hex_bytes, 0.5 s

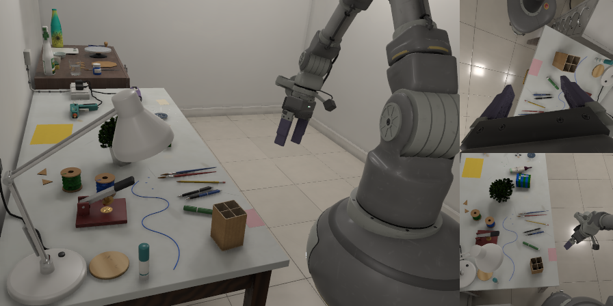R 207 416 989, -18 97 -15, -59 -23 -77, 94. Camera 1438, 4 43 90, 100 -9 0

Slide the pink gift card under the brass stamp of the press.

74A822BBB5476D2AF5000
